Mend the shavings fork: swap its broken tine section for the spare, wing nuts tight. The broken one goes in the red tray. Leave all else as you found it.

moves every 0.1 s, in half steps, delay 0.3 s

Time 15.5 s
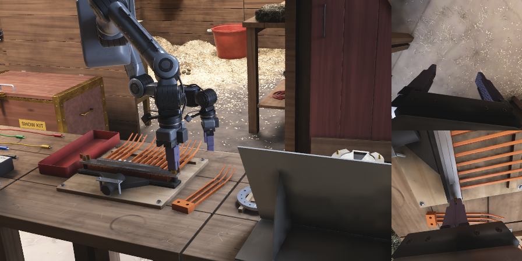C521 R479663605500600500542500591003e437548652 L507720782500600500489500599094e435663835

R500500500500424500500
R500500500500428500500e524484512
R500500500500456500500
L500500500
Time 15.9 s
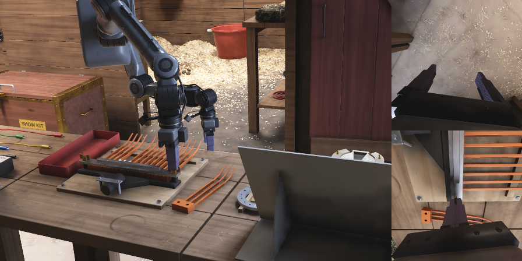C521 R479663605500600500511500599003e440546654 L507720782500600500489500599094e435663835

R502500500500498500500
hold
R502500500500500500537
hold
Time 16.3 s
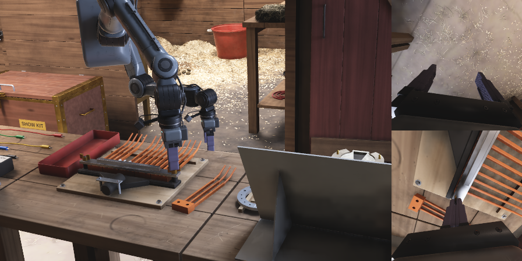C521 R479663605500600500484500599003e442544655 L507720782500600500489500599094e435663835

hold
hold
hold
R498500500
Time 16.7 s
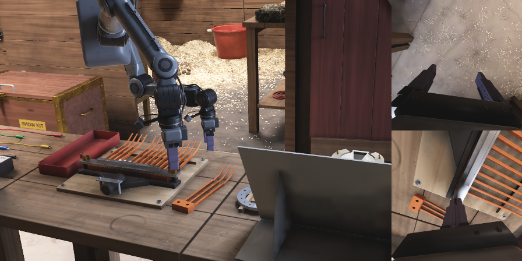C521 R480663605500600500483500599013e442544655 L507720782500600500489500599094e435663835

hold
hold
R496500498
R476500486500504500500
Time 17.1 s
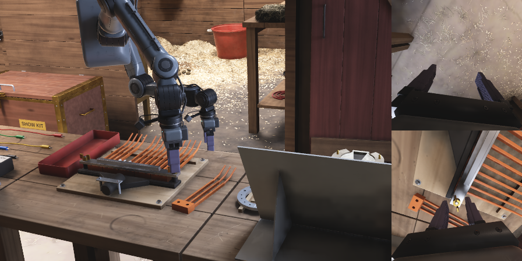C521 R480663605500600500483500599040e442544655 L507720782500600500489500599094e435663835

R460498470500508500500
R472500456500510500500
R498500450500510500500
R526500464500508500500
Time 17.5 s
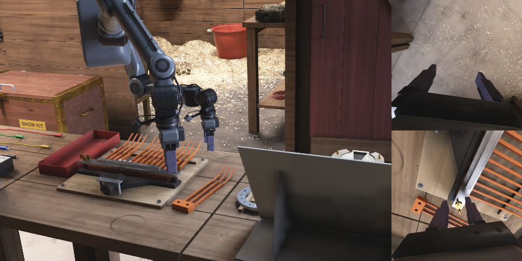C521 R475663601500600500486500599040e440545654 L507720782500600500489500599094e435663835

R548498482498508500500
R556498498498510500500
R556500512500510498500
R534500534500510500500
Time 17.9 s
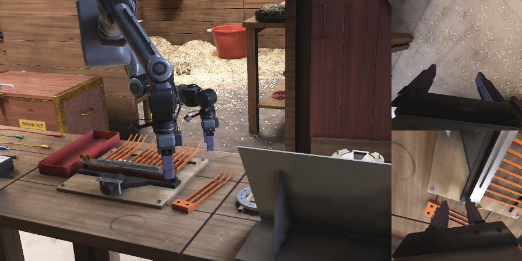C521 R478663594500600500493500600040e444551652 L507720782500600500489500599094e435663835

R506500550500510500500e490472510
R476500542500510498500
R452502524500510500500
R440502508500510500500
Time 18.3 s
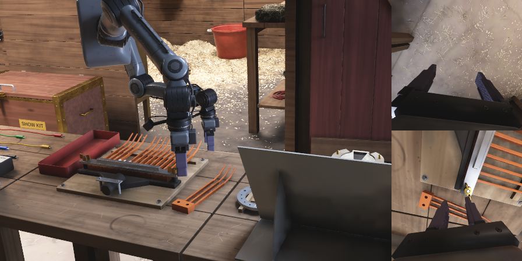C521 R486663600500600500500500600040e445550653 L507720781500600500489500599094e435663835

R436500494502510502500
R458498470502508500500
R486498452500508500500
R518500458500510500500
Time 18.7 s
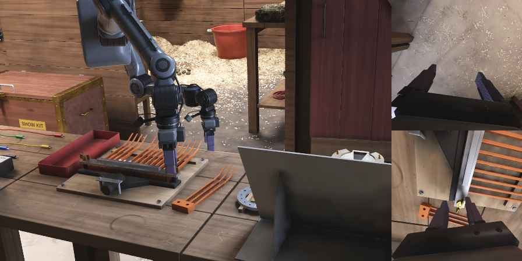C521 R474663603500600500508500600040e438545654 L507720782500600500489500599094e435663835

R542498470498510500500
R556498486498508500500
R558498500500510500500
R540500526500510500500
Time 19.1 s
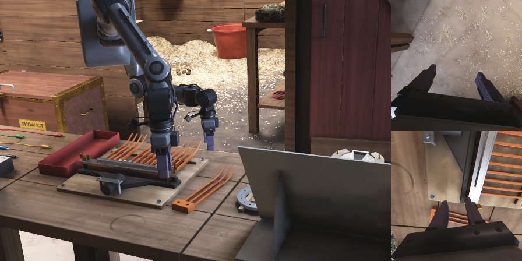C521 R476663595500600500515500599040e440551651 L507720782500600500489500599094e435663835

R516502546500510500500e494478508
R484502546500510500500
R458500536500508500500
R444500522500508498500
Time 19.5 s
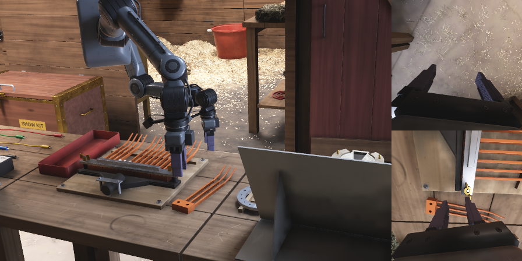C521 R484663598500600500522500598040e444551652 L507720781500600500489500599094e435663835

R438502506502510500500
R454500478502510500500
R476498456500510502500
R508498456500508502500
